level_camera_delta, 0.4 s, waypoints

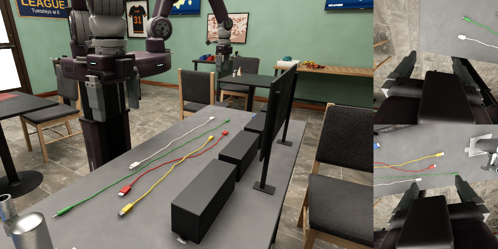R -158 167 498, 0 100 0, -52 0 -86, 94. L 199 184 1281, 0 100 0, -52 0 -86, 94. Base. Camera 439, 0 38 93, 100 -1 0

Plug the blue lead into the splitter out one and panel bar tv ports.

R562549549500548501440 L549545475500453500440 B500500500
